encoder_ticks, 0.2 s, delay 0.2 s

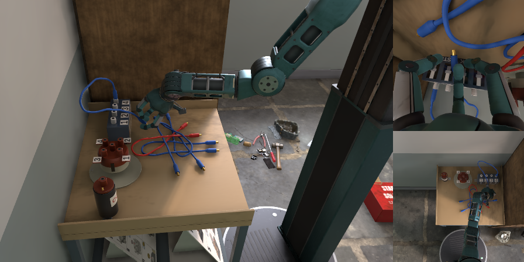R joints 22 21 65 -42 -67 -50, 556 -268 45, 58 -23 -78, 56 81 17, 36, tips 0 -44 152, 19 11 153, 12 -7 130. Torso joints 815. Base. Camera 659 632 705, -26 -74 -62, -96 29 5
2301,2286,2784,1567,1289,1476,36,0,-44,152,19,11,153,12,-7,130,815,0,0,2048

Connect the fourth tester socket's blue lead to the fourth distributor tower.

2309,2288,2779,1553,1301,1463,36,0,-43,152,19,11,152,11,-7,130,815,0,0,2048
